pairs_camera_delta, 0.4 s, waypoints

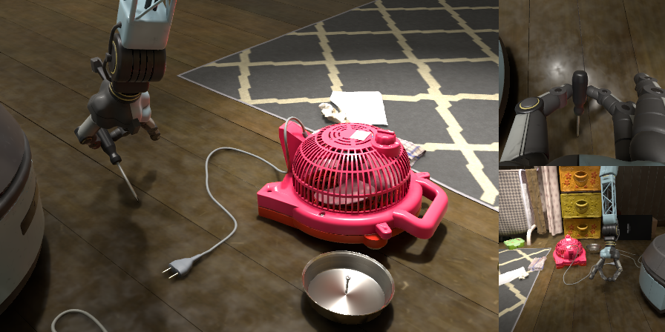R -295 -61 1212, -38 44 82, 77 -33 54, 20, tips 0 -27 175, 30 100 175, 0 16 176, -30 99 175. Camera 707, 1 -85 -53

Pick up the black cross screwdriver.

position x=+3 y=-20 z=-16 rotation rx=+10.5 ry=-4.6 rz=+7.4 grip=-15 thumb thumb_x=+0 thumb_y=+16 thumb_z=-6 index index_x=+0 index_y=+0 index_z=+0 middle middle_x=+0 middle_y=-21 middle_z=-9 ring ring_x=+0 ring_y=+0 ring_z=+0
